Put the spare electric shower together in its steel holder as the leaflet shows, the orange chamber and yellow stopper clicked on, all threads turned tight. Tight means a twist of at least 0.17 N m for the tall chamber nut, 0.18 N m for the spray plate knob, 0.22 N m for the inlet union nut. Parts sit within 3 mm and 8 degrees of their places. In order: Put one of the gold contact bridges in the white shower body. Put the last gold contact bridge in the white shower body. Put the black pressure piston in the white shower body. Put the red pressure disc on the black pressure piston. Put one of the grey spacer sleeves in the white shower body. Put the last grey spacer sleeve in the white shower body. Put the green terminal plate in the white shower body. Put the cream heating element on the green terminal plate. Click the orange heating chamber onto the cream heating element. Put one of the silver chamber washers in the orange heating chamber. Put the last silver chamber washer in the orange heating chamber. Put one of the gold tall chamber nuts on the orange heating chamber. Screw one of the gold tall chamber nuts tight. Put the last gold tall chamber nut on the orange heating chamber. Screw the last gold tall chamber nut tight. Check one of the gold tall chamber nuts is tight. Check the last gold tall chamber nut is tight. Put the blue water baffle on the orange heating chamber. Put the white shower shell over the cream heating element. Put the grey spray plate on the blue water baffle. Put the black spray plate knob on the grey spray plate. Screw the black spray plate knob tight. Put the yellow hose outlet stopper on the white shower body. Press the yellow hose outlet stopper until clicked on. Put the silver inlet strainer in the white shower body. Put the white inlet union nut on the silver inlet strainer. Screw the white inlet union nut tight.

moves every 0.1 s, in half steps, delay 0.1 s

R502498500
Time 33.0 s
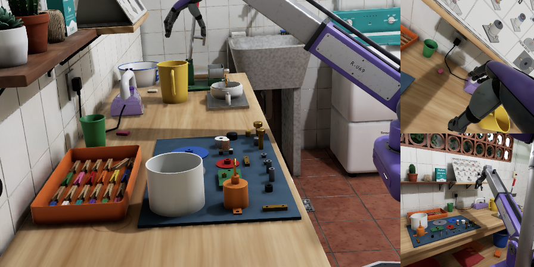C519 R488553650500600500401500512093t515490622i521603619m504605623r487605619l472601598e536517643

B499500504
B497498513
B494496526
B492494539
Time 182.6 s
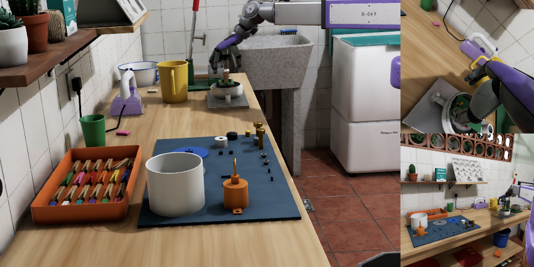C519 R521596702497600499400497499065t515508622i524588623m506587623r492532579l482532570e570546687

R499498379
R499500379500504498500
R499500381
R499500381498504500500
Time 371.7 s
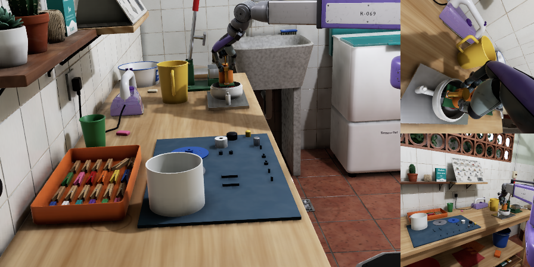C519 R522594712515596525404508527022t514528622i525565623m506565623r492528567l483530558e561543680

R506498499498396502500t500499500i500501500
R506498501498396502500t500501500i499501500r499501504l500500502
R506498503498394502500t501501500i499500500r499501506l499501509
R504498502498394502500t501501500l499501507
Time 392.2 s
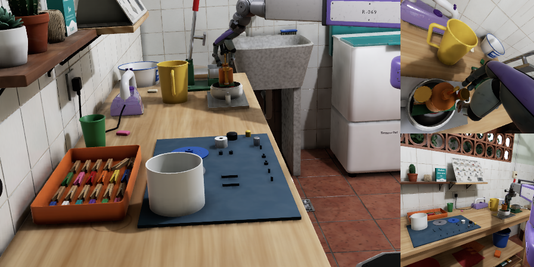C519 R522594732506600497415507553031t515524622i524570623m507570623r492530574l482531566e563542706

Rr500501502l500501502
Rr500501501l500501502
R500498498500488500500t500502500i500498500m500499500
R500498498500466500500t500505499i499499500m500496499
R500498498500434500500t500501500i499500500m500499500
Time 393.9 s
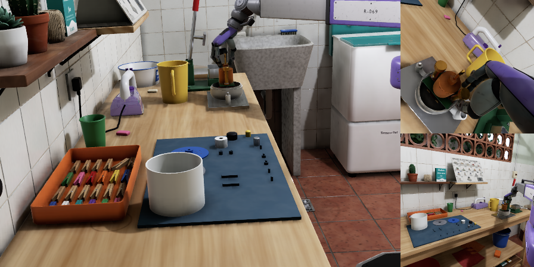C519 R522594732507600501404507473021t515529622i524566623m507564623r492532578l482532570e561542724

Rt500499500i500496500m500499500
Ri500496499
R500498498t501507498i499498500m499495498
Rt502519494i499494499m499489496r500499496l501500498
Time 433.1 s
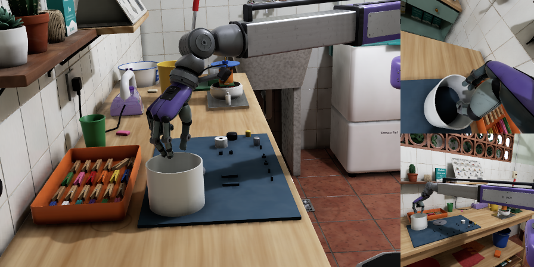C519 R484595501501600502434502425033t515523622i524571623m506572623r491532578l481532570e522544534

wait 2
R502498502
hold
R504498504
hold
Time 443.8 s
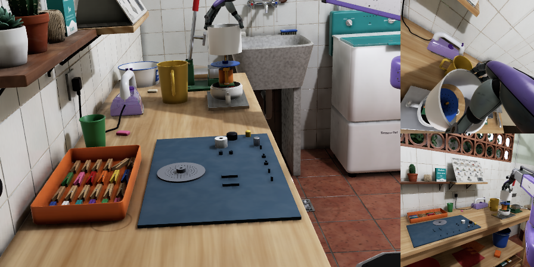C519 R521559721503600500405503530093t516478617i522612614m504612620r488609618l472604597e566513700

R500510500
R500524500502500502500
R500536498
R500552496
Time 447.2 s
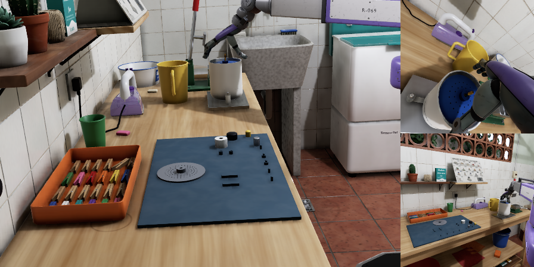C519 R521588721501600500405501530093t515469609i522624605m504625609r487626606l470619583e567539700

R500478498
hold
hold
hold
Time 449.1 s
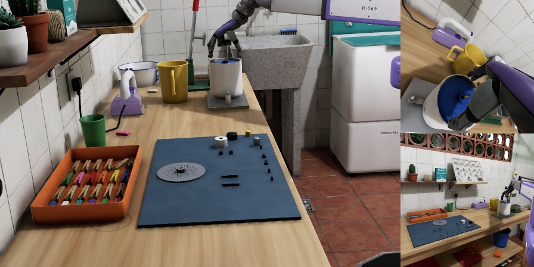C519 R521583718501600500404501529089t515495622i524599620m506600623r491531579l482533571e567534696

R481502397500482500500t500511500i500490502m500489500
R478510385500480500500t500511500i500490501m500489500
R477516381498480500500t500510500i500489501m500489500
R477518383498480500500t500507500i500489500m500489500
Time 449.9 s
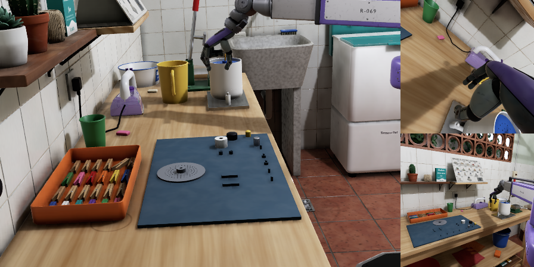C519 R512588675501600501400501504043t515516622i524574623m506575623r491531579l482532570e561539664

R478520385498480500500t500501499i500496500m500495499r500500498l501500499
R478520385498480502500t500498500i500499500m501500500r500500499l500500501
R478520385498480502500t500503500l500500501
R477520383498480500500t500502500i500501500m500501500l500500501
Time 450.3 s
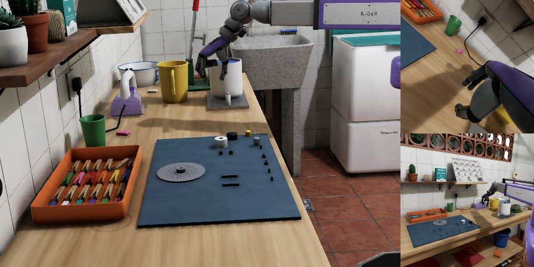C519 R507592653501600501401501489040t515517622i524572623m506573623r492531578l482532570e557543648

R477520383500480500500t500509498i500497499m500496499r500499498l501500499
R477520383500480500500t500503500i500501500m499500500r499500500l501500500
R478522385498478502500m500501500
R478520385498478502500
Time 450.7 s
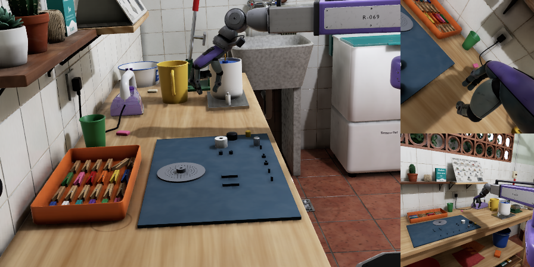C519 R502597630501600501403501476034t515523621i524572623m506572623r491531578l482532570e551546632

R478520385498480502500
R479520383498480500500r501500500
R478522385498480500500
R478520385498480500500
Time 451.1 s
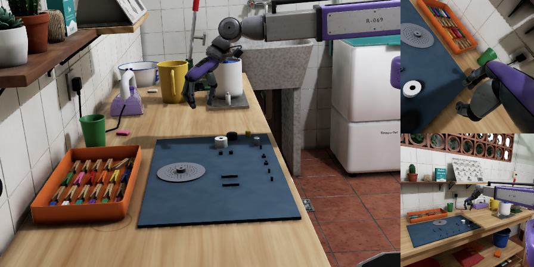C519 R497601609500600501407501464037t515522622i524574623m506573623r491531578l482532570e547549620

R478520385500480502500r500500499
R478520385500480502500
R478520385498480502500
R476520387498480500500
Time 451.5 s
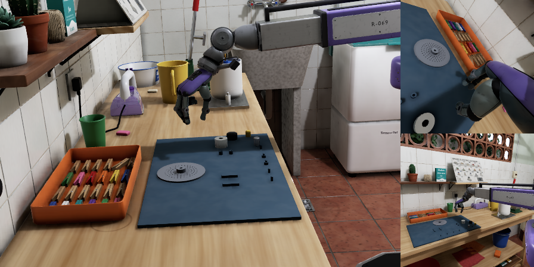C519 R492606584500600501413501450037t515521622i524574623m506573623r492532578l482532570e538554599

R476520385498480500500
R478522385498480500500
R480524391498480502500
R481528399498482502500
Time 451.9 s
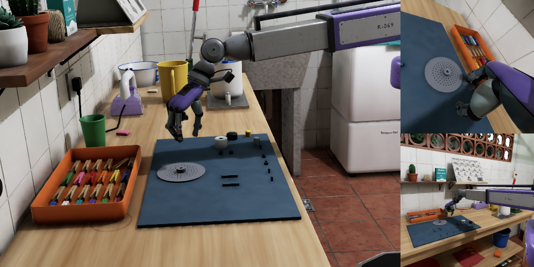C519 R487610561501600501421501438037t515521622i524574623m506573623r492532578l482532570e530558583

R485528420498486502500
R490526445498490500500
R495518471500494500500
hold
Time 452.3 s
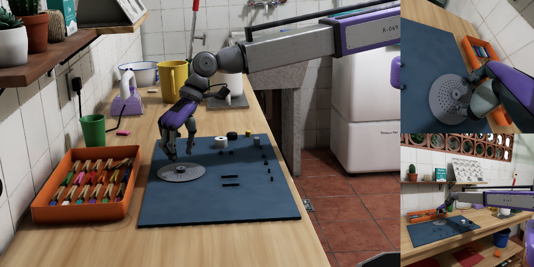C519 R484616546500600500427500431037t515521622i524574623m506573623r492532578l482532570e525563573

hold
hold
hold
hold
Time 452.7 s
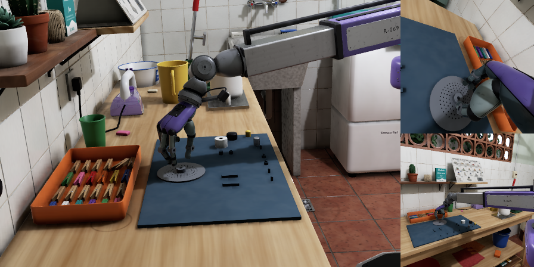C519 R484617545500600500428500431037t515521622i524574623m506573623r492532578l482532570e525563573

hold
R502498502
R504498504
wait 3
R502504502
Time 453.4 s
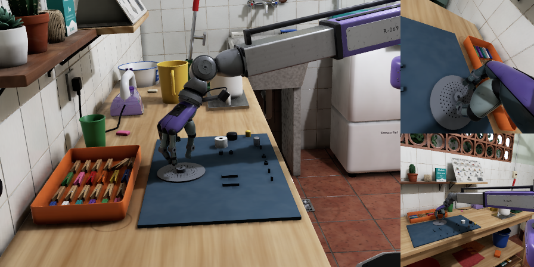C519 R484617546500600500428500431037t515521622i524574623m506573623r492532578l482532570e526563573

R500510502
R500514502
R500514502
R502514502
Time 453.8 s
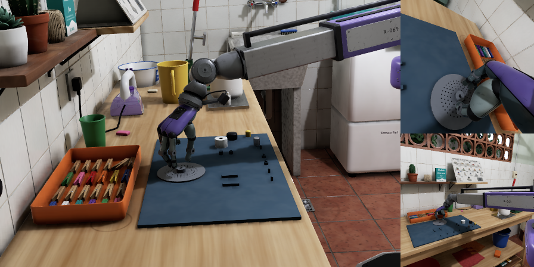C519 R484619546500600501428501431037t515521622i524574623m506573623r492532578l482532570e525565573

R502514500
R502514500
R502514500
hold
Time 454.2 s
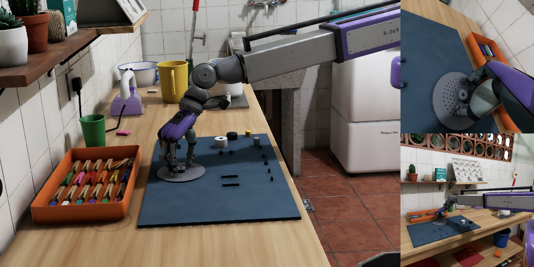C519 R484623546500600501428501431037t515521622i524574623m506573623r492532578l482532570e525568573

hold
hold
Rt500504500i500495500m500497500
Rt500505500i500494500m500496500
Rt500505500i500494500m500496500
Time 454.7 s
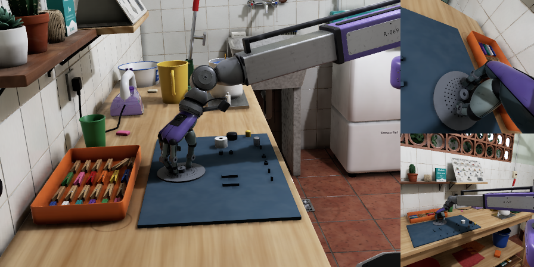C519 R484623546500600501428500431031t515524622i524570623m506571623r492532578l482532570e525569573

Rt500505500i500494500m500496500
Rt500504500i500494500m500496500
Rt500504500i500493499m500496500
Rt500505500i500494499m500496500
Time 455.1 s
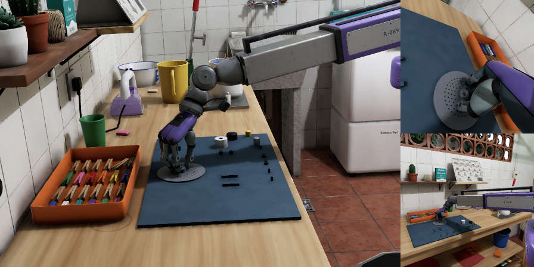C519 R484623546500600501428500431020t515529622i524563623m506566623r492532578l482532570e525569573

Rt499500500i500499500m500496500
Ri500501500m500496500
Rm500495500
Rt501508498i499496499m500499499
Rt501514496i499493499m500497498r500499496l501499497
Rt501510497i499496499m500499499l501499496
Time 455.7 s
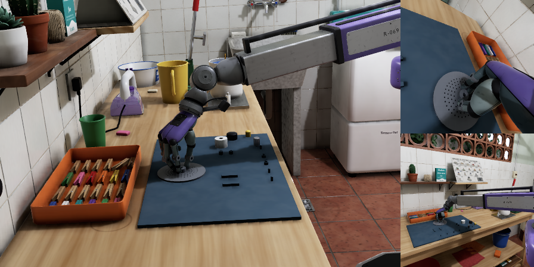C519 R484623546500600501428500431018t515529622i524562623m506562623r492532578l482532570e525569573

Rt501510497i499495499m500497498r500499496l502499496
Rt501510497i499494499m499495498r500499496l502500496
Rt501511497r500499496l502500496
Rr500499496l501499496
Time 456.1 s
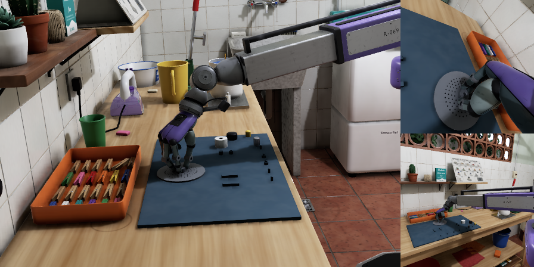C519 R484623546500600500428500431016t515531622i524561623m506563622r492530573l484531564e525569573

Rr500499496l500499496
R500486502r500499496
R500470502r500499496l500500498
R502452502r500499496l501501498
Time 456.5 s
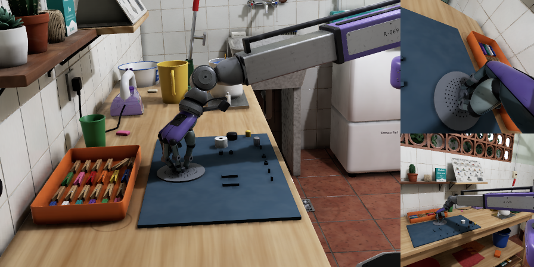C519 R484623546500600500428501431016t515531622i524561623m506563622r492529569l483530560e525568573

R502446500
R502450500r500500496l500501499
R502464500
R502480502
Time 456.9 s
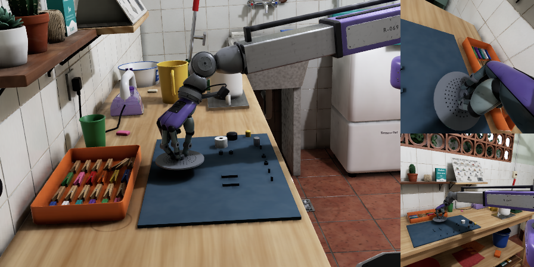C519 R484613546500600501428500431016t515531622i524561623m506563622r492528566l483531557e526559573

hold
hold
hold
B497498501
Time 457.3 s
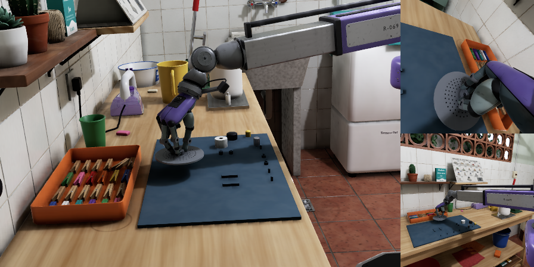C519 R484611546500600501428500431016t515531622i524561623m506563622r492528565l483531557e526558573

B489491501
B478482500
B468473500
B460467501
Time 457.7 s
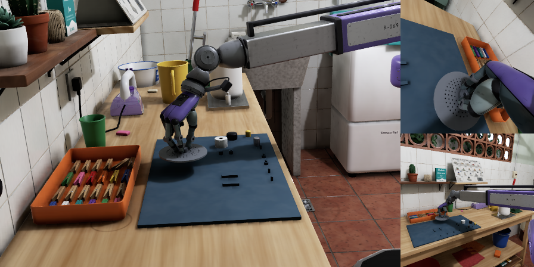C519 R487611555500600501428501431016t515531622i524561623m506563622r492528565l483531557e530558583

B454463501
B452461501
B453462500
B458466500
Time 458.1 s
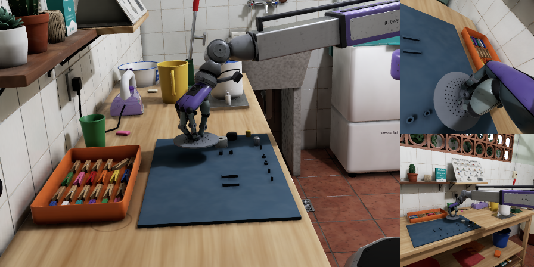C519 R495611575500600500428500431016t515531622i524561623m506563622r492528565l483531557e536558600

B465472500
B476480501
B487489501
R500500496500500500500
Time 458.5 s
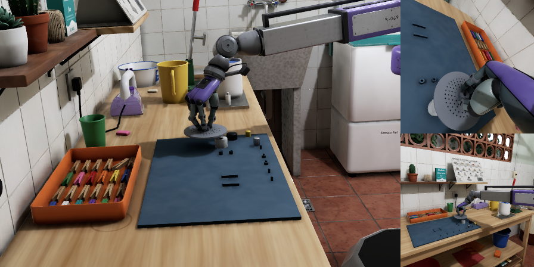C519 R501611591500600500428500431016t515531622i524561623m506563622r492528565l483531557e543559619

hold
hold
hold
R504492519500504500500
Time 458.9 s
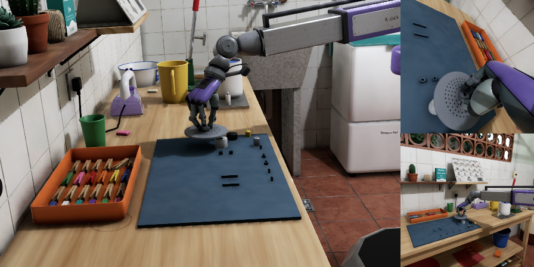C519 R501611591500600500428500431016t515531622i524561623m506563622r492528565l483531557e543559619

R508484539500508500500
R511476566500514500500
R515468584500518500500
R515464600500520500500
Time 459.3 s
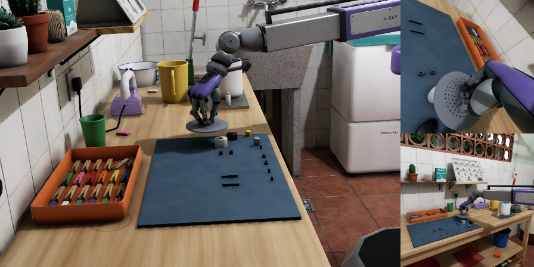C519 R503608602500600500422500437016t515531622i524561623m506563622r492528565l483531557e546555627

R517462606500522500500
R516462610500522500500t503512496i499494498r500501498l501500500
R516462608500522500500t503514496i499493498m500494498
R516462608502524500500t503515495i499492498m500493498
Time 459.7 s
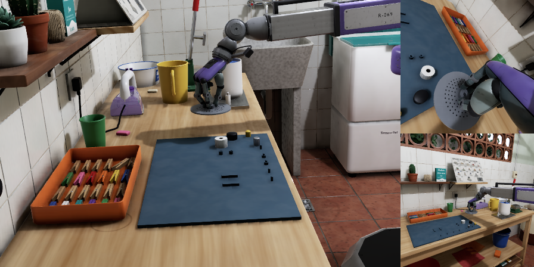C519 R506601623500600499414500449016t515531622i524561622m506563622r492529564l483531556e553549643

R516462608502524500500t502515495
R516462608502522500500i498491498m500493497
R516462608500522500500
R516460610500524498500
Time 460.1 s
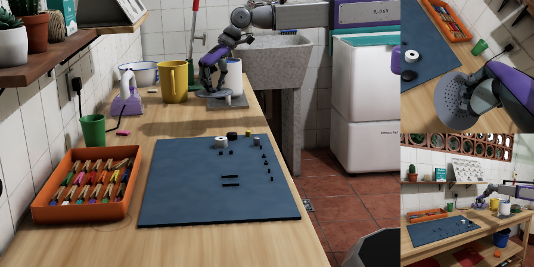C519 R509593644500600500407500463015t516531622i523561623m506562622r493529564l483531556e559543657

R516462608502524498500
R516462610502524500500
R516464608502522500500
R518462609500522500500
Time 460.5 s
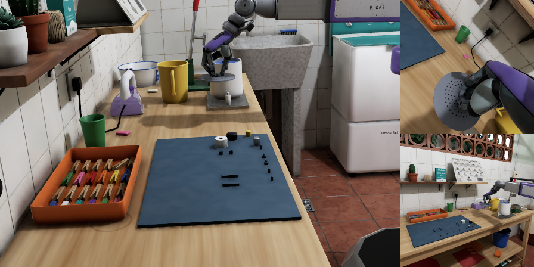C519 R513586666500600500402500479015t515531622i523561622m506562622r493529564l483531556e564537672

R517462606500522500500
R517462606502524500500
R516462608502524498500
R516464608502522498500
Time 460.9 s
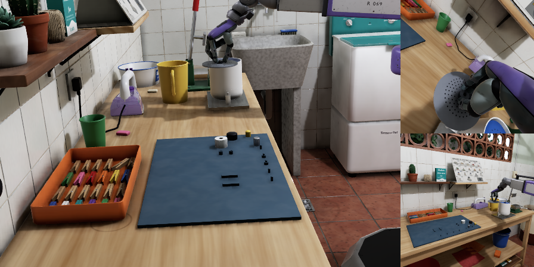C519 R516579687500600500400500495015t515531622i523561622m506562622r493529564l483531556e568531686

R516466608500522500500
R516468608502524500500
R516474608502524500500
R515492600502522500500
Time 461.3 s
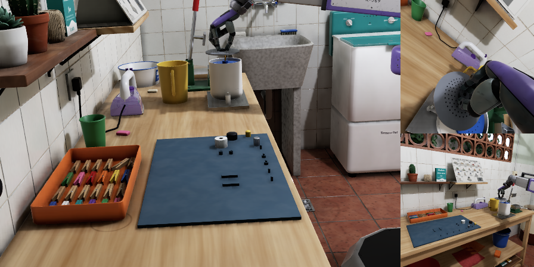C519 R520573708500600500401500510015t515531622i523561622m506562622r493529564l483531556e571526700

R514506590500518500500
R509520561500514500500
R506524533t501515495
R503518508
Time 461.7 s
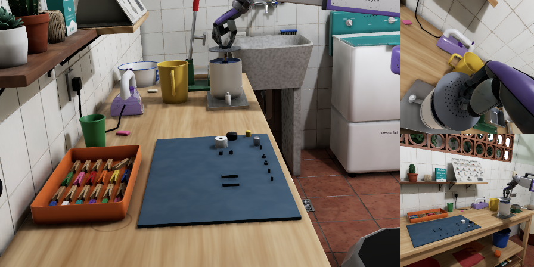C519 R522576722500600499402500520015t515531622i523561622m506562622r493529564l483531556e572529710

hold
R500500498
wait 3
R502500498
R500504496498502500500
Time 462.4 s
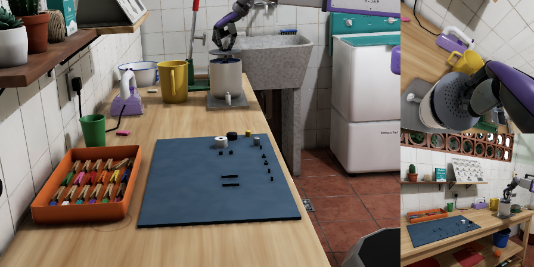C519 R522577722500600500402500520015t515531622i523560622m506562622r493529564l483531556e572530710

R500510496
R500516498498500500500
R502522500
R502528500
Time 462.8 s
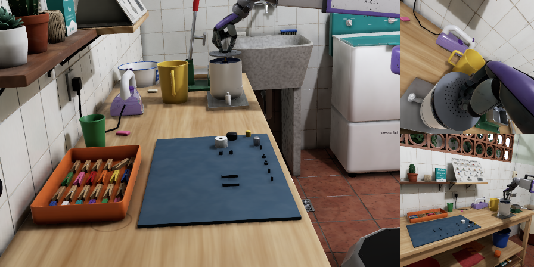C519 R522580722500600498402501520015t515531622i523560622m506562622r493529564l483531556e572532710

R502526500
R500518498
R500508498
hold
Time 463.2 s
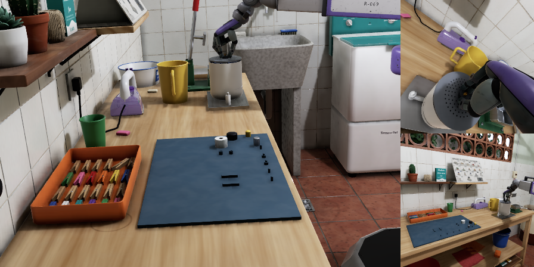C519 R522585722500600498402501520015t515531622i523560622m506562622r493529564l483531556e572536710

hold
R502498500
hold
Rt501508498i500496499m500497499r500500499
Rt501500500i500501500m501500500r501500500
Rt500499500m500501500r499500500
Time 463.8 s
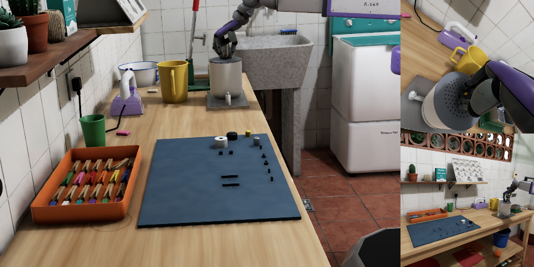C519 R522585722500600498402501520016t515530622i524560622m506562622r493529564l483531556e572536710

Rr499500500
Rt500500499i500501500m499501500
Rt500499500m500501500
Rt500496500i500505500m500505500l500500501
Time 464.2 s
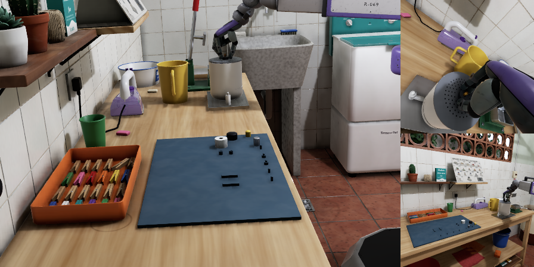C519 R522585722500600498402501520020t515529622i523562623m506564623r492529565l483531556e572536710

Rt500493500i500509500m500508500r500500503l499500502
Rt500495500i500508500r500499506l499500508
Ri500505499r499501509l500499508
Ri500502499r499502508l500501509
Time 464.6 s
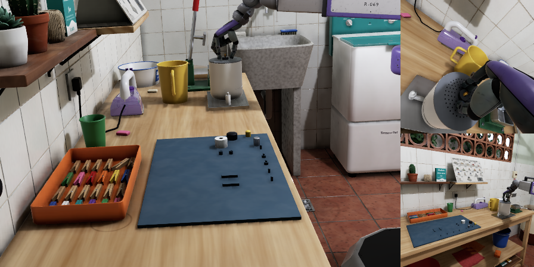C519 R522585722500600498402501520033t515523622i523571624m506572623r492528569l482531561e572536710

hold
Rr500501503l500502505
Rr500501502l500501502
Rl500501502
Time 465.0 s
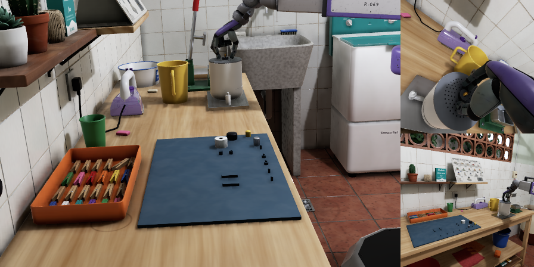C519 R522585722500600498402501520035t514522622i523572623m506572623r491531578l482532570e572536710

Rl500500502
hold
Rl500500501
hold
R500496498t501499499i500502500m500502500
R501482490500498500500t501496499i500505500m500504500
R500470478500494500500t500496500
R502472446500484500500
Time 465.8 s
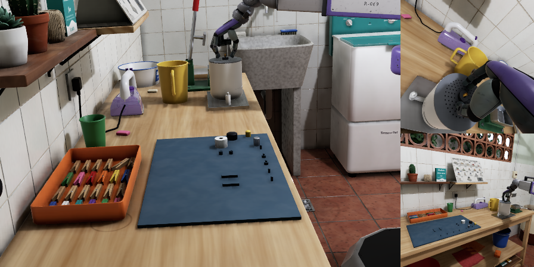C519 R522582720500600498402501519041t515520622i523576623m506576623r491531578l482532570e572534709

R501486414500474500500
R502506390500468500500
R501520381500466500500
R501530381500466500500
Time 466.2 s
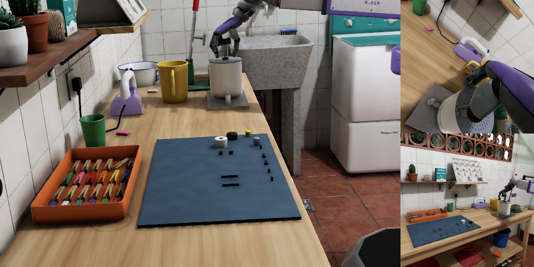C519 R521582701501600499400501499043t515518622i523577623m506576623r491531578l482532570e572534697

R501534383500466500500
R502536386498466500500
R503536384498466500500
R501536383498464500500
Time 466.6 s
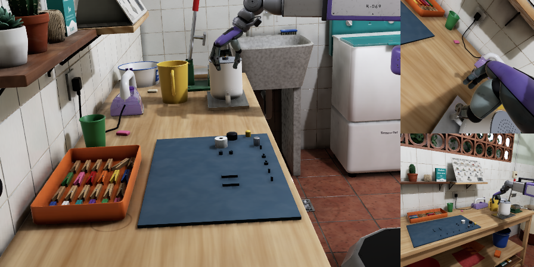C519 R521589678501600500403501476043t515518622i523577623m506576623r491531578l482532570e571540683

R501538383498466500500
R501538383498466502500
R502536386500466502500
R500536385500466502500
